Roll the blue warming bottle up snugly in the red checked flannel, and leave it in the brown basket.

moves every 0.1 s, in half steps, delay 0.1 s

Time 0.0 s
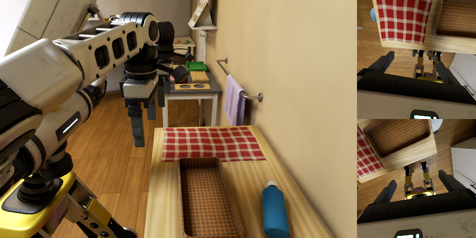C528 R481570367500600500489500401110e451527303 L487580439500600500490500401110e442529495

hold
B500500502
B500500507
B500500514
B500500521
B500500528
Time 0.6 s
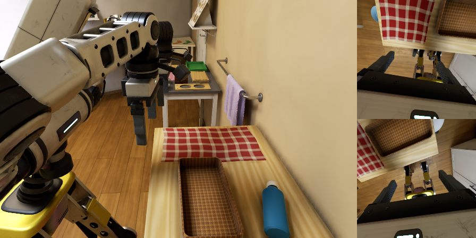C528 R481570370500600500492500400110e453527304 L485580441500600500493500400110e440529496

L499500502 B500500535
B500500542
R499500502 B500500547
B500500552
B500500558
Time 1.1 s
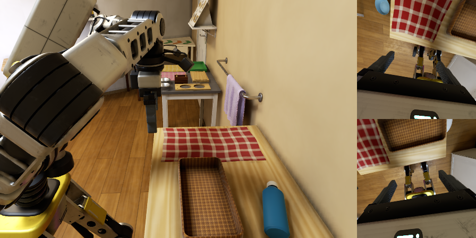C528 R483570383500600500508500400110e464527313 L476580455500600500508500400110e424529501

B500500563
B500500567
B500500571
B500500574
R499500502 B500500577
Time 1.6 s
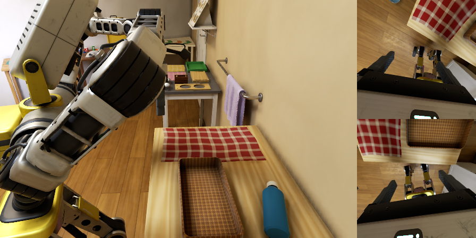C528 R483570405500600500533500406110e482527332 L457580472500600500533500406110e396529504

L498500499 B500500579
B500500581
B500500582
B500500582
B500500581
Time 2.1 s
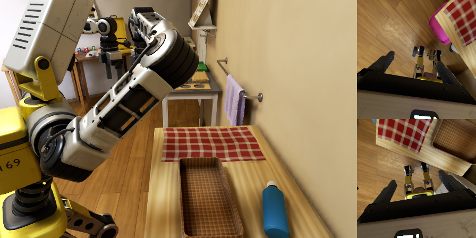C528 R474570431500600500561500421110e496527360 L429580487500600500561500421110e361529498

B500500580
B500500579
B500500577
B500500574
B500500571
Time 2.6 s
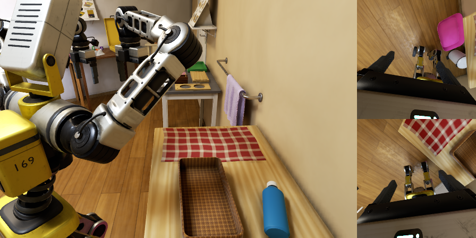C528 R458570452500600500582500443110e500527391 L398580491500600500582500443110e330529481

B500500567
B500500563
B500500558
B500500553
B500500547
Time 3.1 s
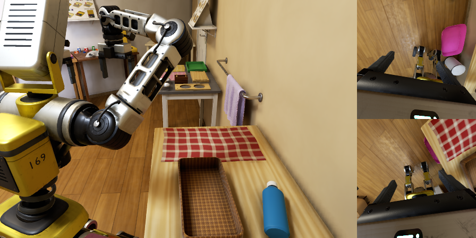C528 R441570464500600500593500465110e497527417 L374580488500600500594500465110e309529461

R502500501 B500500541
L502500501 B500500535
R502500499 B500500529
B500500522
B500500514
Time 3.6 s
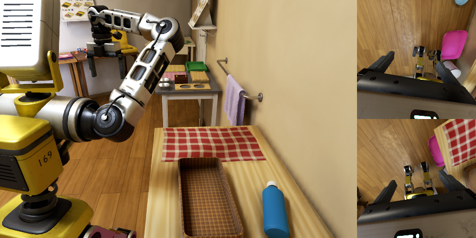C528 R430570470500600500598500479110e491527433 L360580484500600500598500479110e299529445

L502500501 B500500507
B504500502
B514500500
B529500499
B543500499
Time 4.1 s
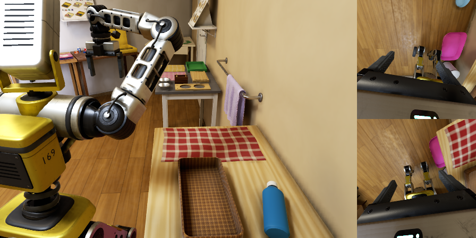C528 R430569473500600500598500480110e491527436 L360580487500600500598500480110e299528446

L500502506 B552500500
B556500500
B556500499
B551500499
B541500500
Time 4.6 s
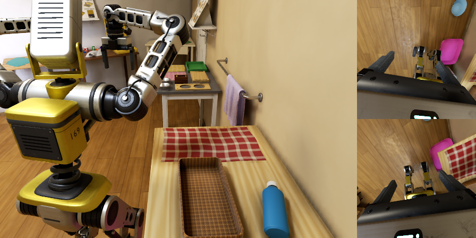C528 R437570506500600500598500480110e498527469 L366580519500600500598500480110e306528480

B528500500
B514500500
L499498496 B503500497
B498500491
B498500483
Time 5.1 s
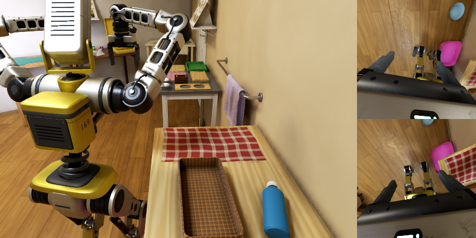C528 R439570512500600500598500478110e500527476 L369580527500600500598500479110e308528488

B500500475
R502500501 B501500468
L502500501 B501500461
B500500454
B500500447
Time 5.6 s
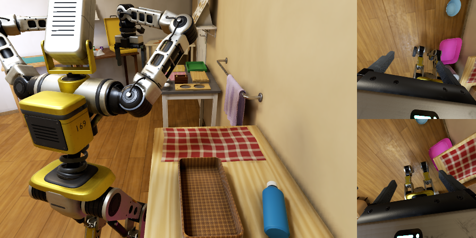C528 R448570508500600500595500467110e504527466 L380580530500600500595500468110e314528498

R502500501 B500500442
B500500437
L502500501 B500500432
B500500427
B500500424
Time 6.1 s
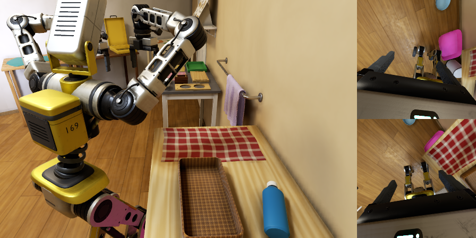C528 R465570496500600500584500446110e509527443 L404580534500600500584500446110e331528517

B500500422
B500500421
B500500420
B500500419
B500500420
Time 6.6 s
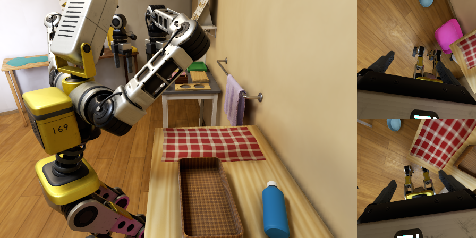C528 R482570475500600500563500423110e507527412 L435580530500600500564500423110e360528536

B500500422
B500500424
B500500426
B500500430
B500500434
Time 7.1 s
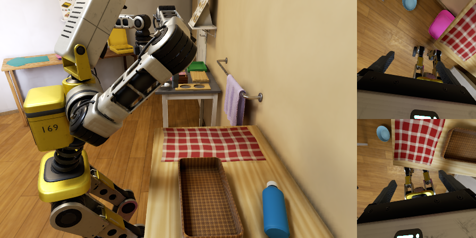C528 R491570452500600500538500407110e496527383 L463580518500600500538500408110e393528546

B500500439
B500500445
B500500452
B500500458
L499500502 B500500465
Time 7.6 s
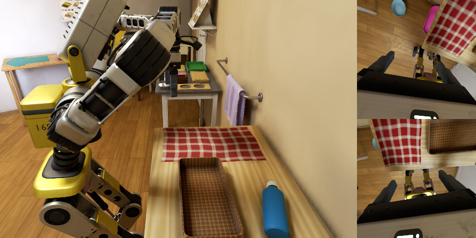C528 R493570432500600500515500401110e480527362 L480580503500600500516500401110e423528545

B500500472
R499500502 B500500479
L498500501 B500500487
hold
hold
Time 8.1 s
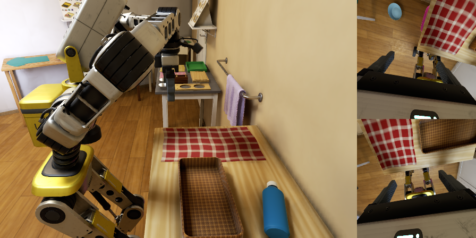C528 R492570426500600500509500400110e475527357 L485580498500600500509500400110e430528544

hold
hold
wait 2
L499500504
L500498508501498498500
L500496515501496498500
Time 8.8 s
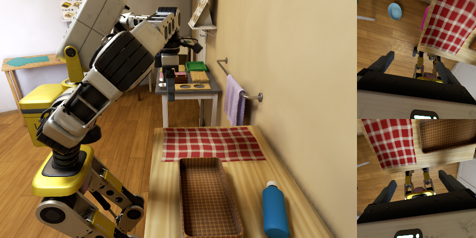C528 R492570426500600500509500400110e475527357 L485580498500600500509500400110e430529545

L499496518501494496500e482500504
L500496525501492496500e476498504
L499494529500492494500e473502507
L497492534500490494500e468506510
L496494538500488494500e466508512
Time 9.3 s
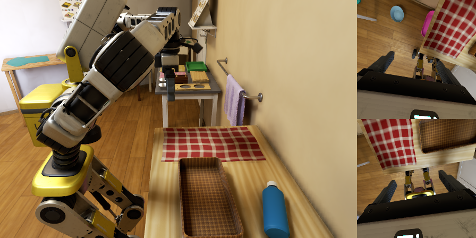C528 R492570426500600500509500400110e475527357 L484578505505600500516499401110e424529546

L495494540498488491500e463512513
L492494544498488491500e461516514
L489496547498488493500e459518514
L489500547496488493500e458522516
L490502545496488491500e458526516
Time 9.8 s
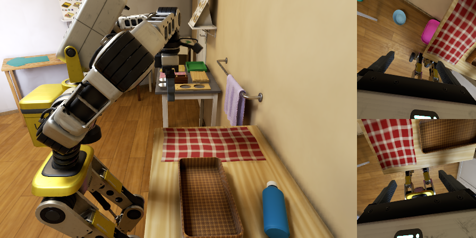C528 R492570426500600500509500400110e475527357 L482577518513599498528495404110e411535551

L488504544494488490500e460532516
L487508542494490492500e462536517
L490512539492490492500e467538516
L491516535492492492500e469542516
L492520529491494494500e475546516
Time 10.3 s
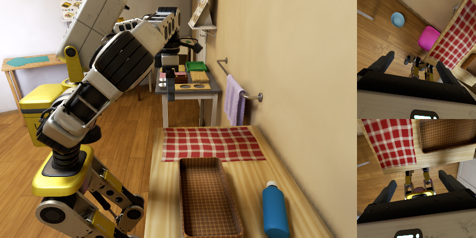C528 R492570426500600500509500400110e475527357 L479579528521597493536486408110e403543555

L494522523491496494500e481548516
L500524516489500493500e486548515
L504526509489502493500e496552515
L507526504491504494500e502552515
L511526497493506494500e508552515
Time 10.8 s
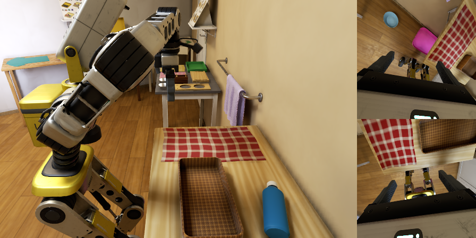C528 R492570426500600500509500400110e475527357 L479586533528595484536474410110e398557560

L515526490493508494500e515548512
L517524484495510495500e518542511
L520520480497514495500e528536510
L523516475500516494500e530532510
L524514473502514494500e537528510
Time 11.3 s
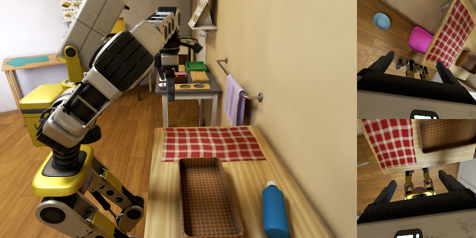C528 R492570426500600500509500400110e475527357 L484593529532592476523468408110e404571563

L524510471502516494500e538520506
L525508469503516495500
L523506469507516496500
L520502470510516494500e537504500
Re501498498 L522500473510516494500e533494499
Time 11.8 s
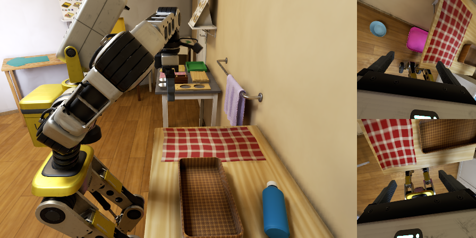C528 R492569426500600500509500400110e475527357 L491595520532592476507473404110e415575564

L519500474510514494500e532490496
Re499502502 L519496474512514495500e534486497
L516496477514514495500e530484496
L515494483514512495500e524482496
L512494487514510495500e522482496
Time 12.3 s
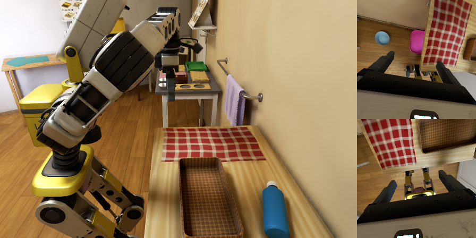C528 R492570426500600500509500400110e475527357 L495594514534592482494483402110e422572564

L511494489512508495500e518480494
L509496490511508497500e516482496
L508494494511506497500e514482495
L505496495509504498500e509484496
L505496495507504498500
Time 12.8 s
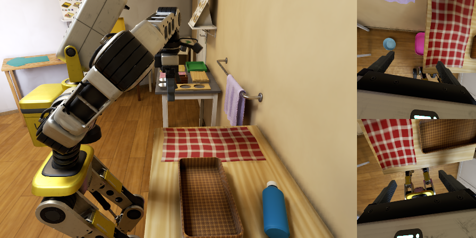C528 R492570426500600500509500400110e475527357 L498593512536593490487495401110e427567562

L505496497507504498500
L502496499507502498500
L502498499504502499500
hold
hold
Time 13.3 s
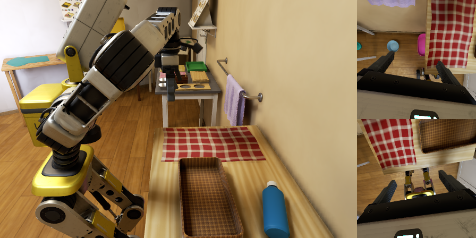C528 R492570426500600500509500400110e475527357 L499592511537593494484500401110e430565562

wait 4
R501500498
R502500499500502500500
hold
R500502500
R500502500
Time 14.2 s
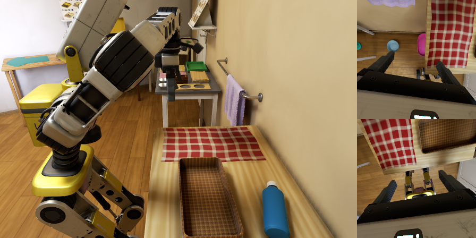C528 R493570426500600500508500400110e475527357 L499592511537593494484500401110e430565562

hold
R502500499500502500500
hold
R502502499 L500500500500500500497
R503502497500502500500
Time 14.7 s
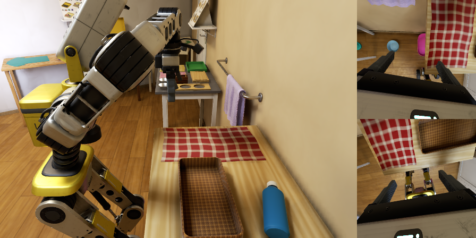C528 R493570426500600500507500400110e475527357 L499592511537593494484500401109e430565562

hold
R501502498500502500500
R502502499
R503502497501504498500
R503502497
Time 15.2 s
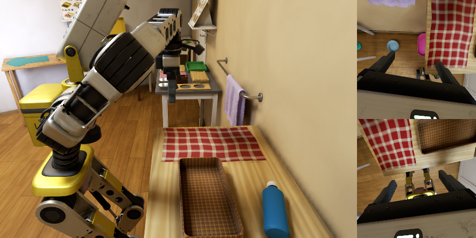C528 R494570425500600500505500400110e476527356 L499592511537593494484500401107e430565562

R503502497500502500500
R505502497500502500500
R505502497500504500500
R503502497
R503502497500502500500
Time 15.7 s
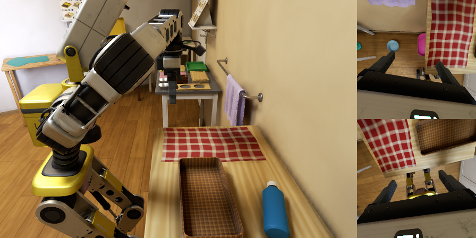C528 R495571424501600500502500400110e475527355 L499592511537593494484500401107e430565562

R503502497500504500500 L500500500500500500497
R503502497
R505502497500504500500
R505502497
R503502497502502499500
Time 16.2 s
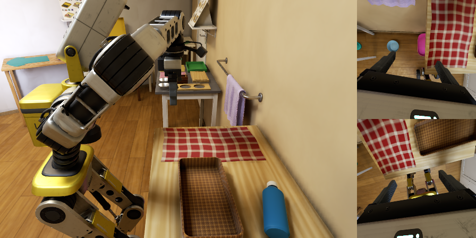C528 R496572423501600500499500400110e476528355 L499592511537593494484500401104e430565562

R503502497502504499500
R503502497500504500500
R503502497
R503504497500502500500
R503504497500504500500
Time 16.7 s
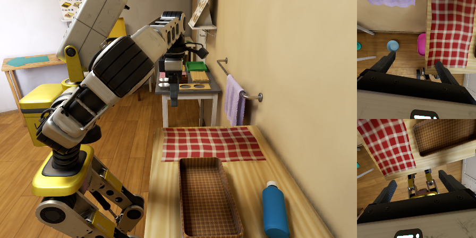C528 R497572422501600501496501400110e475528354 L499592511537593494484500401104e430565562

R505502497500504500500
R505502497500504500500
R503502495
R503502495500502500500
R505502497500504500500
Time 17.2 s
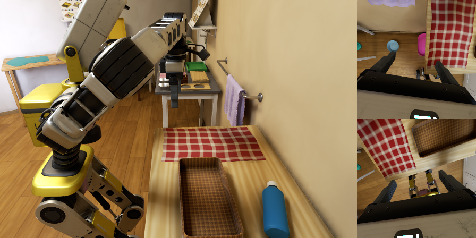C528 R498573421501600501493501400110e475529353 L499592511537593494484500401104e430565562

R505502497501504498500
R503502497501504498500 L500500500500500500497
R503502497
R503502497500502500500
R505502497500504500500
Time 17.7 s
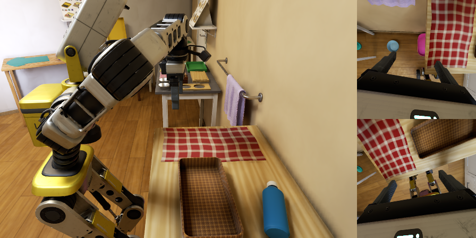C528 R499573421502600501490502401110e475529352 L499592511537593494484500401101e430565562

R503502497500504500500
R503502497
R503504497500502500500
R505504497500504500500
R505502497500504500497
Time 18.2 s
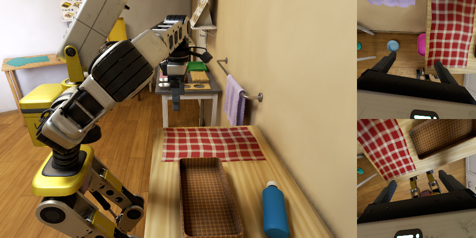C528 R500574420502600501486502401110e475530351 L499592511537593494484500401101e430565562

R503502497500504500500
R503502497500504500500
R505502497
R505502495501504498500 L500500500500500500497
R503502495
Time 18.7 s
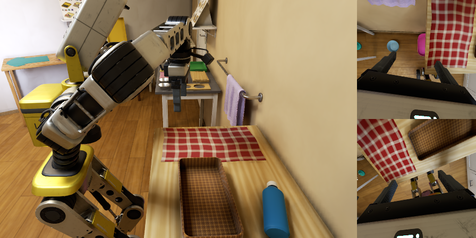C528 R501575419502600501483502401107e476530351 L499592511537593494484500401101e430565562

R503502497500502500500
R505502497500504500500
R505502497
R503502497500502500500
R503502497502504501500
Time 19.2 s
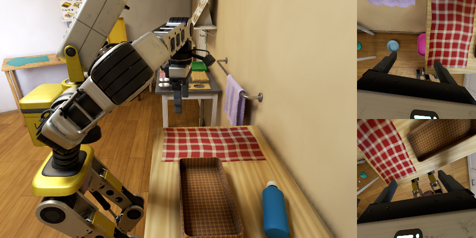C528 R502575418503600501480502402107e475530350 L499592511537593494484500401098e430565562

R503502497e494496498
R503502497500502500500 Le494492500
R503502497500504500500
R505502497500504500500 L500498500
R505504497500504500500
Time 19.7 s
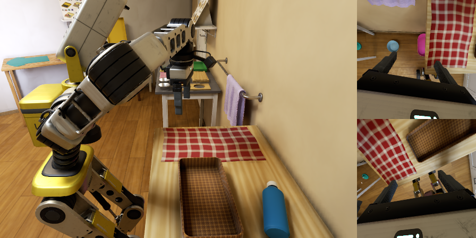C528 R503576417503600502477503403107e475530349 L499592511537593494484500401098e429564562

R503504497
R503502497501502498500
R503502495501504498500
R503502497
R505502497500502500500 L500500500500500500497
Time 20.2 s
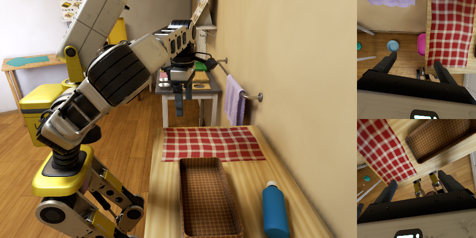C528 R504577416504600502474503404107e474531348 L499592511537593494484500401098e429564562

R505502497500504500500
R503502497500504500500
R503502497500504500500
R503502497
hold
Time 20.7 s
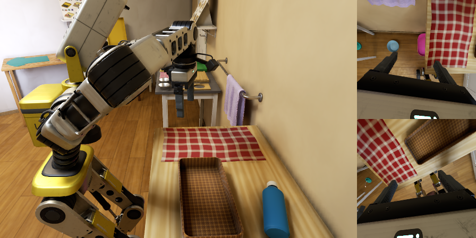C528 R505577415504600502471503404107e475531348 L499592511537593494484500401095e429564562

hold
hold
R502502499500502500500
R505502497500504500500
R505502497
R503502497500504500500
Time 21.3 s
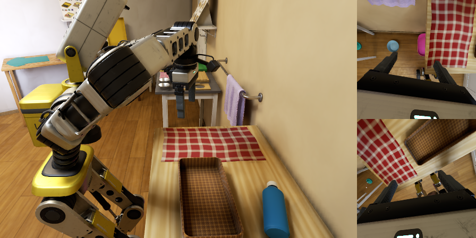C528 R506578414504600502469503405107e475531348 L499592511537593494484500401095e429564562

R503502497
R503502497501502498500
R505502495501504498500
R505502495500504500497
R503502497500504500500
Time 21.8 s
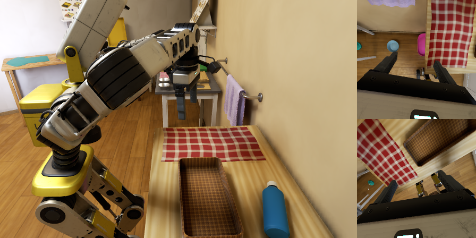C528 R507578413504600502466503406107e474532347 L499592511537593494484500401095e429564562

R503504497
R503502497500502500500
R503502497500504500500 L500500500500500500497
R503502497
R503502497500504500500
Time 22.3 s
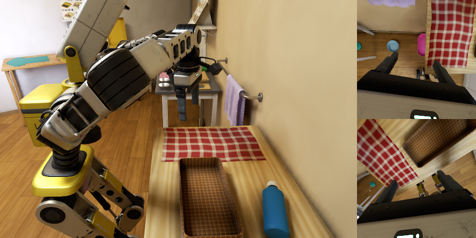C528 R508579412505600502463503407104e475532346 L499592511537593494484500401092e429564562

R505502497
R505502497502502501500
R503502495500504500500
R503502495501504498500
R503502497501502498500
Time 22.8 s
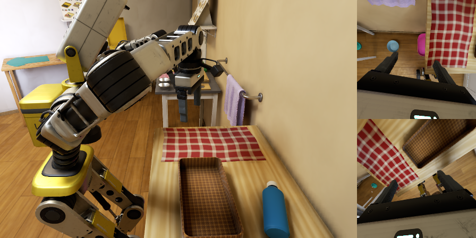C528 R509580411505600502460504408104e475533346 L499592511537593494484500401092e429564562

R505502497500502500500
R505504497500504500500
R503504497500504500500
R503502497500504500500
R503502497
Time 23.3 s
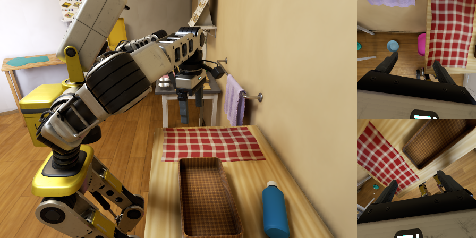C528 R510580410505600502457504410104e475533345 L499592511537593494484500401092e429564562

R505502497500502500500
R505502497500504500500
R503502497
R503502497500502500500 L500500500500500500497
R503502497501504498500
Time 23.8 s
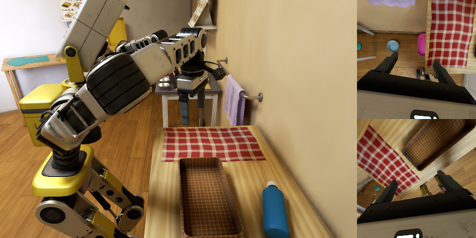C528 R511581409505600502455504411104e475533345 L499592511537593494484500401091e429564562

R503502497
R503502497500504500500
R505502497
R505502497500504500500
R503502497
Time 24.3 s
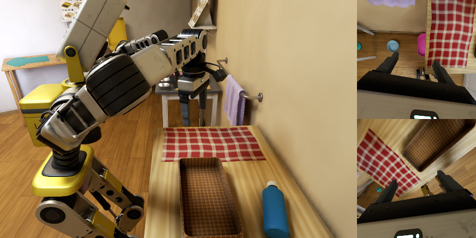C528 R512582409506600502451505413104e475534344 L499592511537593494484500401089e429564562

R503502495500502500500
R505504495500504500500
R505504497
R503502497500502500500
R503502497501504498500
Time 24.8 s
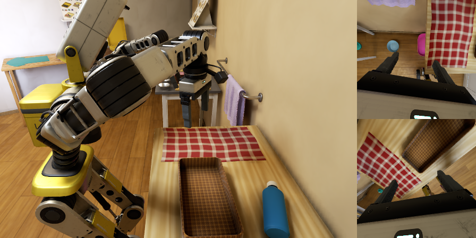C528 R513582408506600502449505414104e475534344 L499592511537593494484500401089e429564562

R503502497 L500500500500500500497
R503502497500502500500
R505502497502504501500e496496501
R505502497
R503502497500502500500
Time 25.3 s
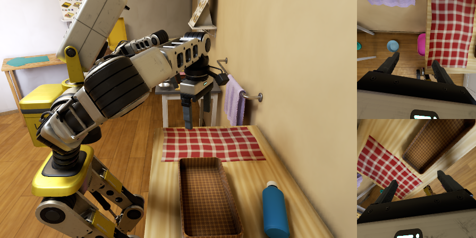C528 R514583407506600503446506416104e474534343 L499592511537593494484500401086e429564562

R503502497500504500500
R503502497500504500500
R503502497500504500500
R505502497500504500497
R505502497
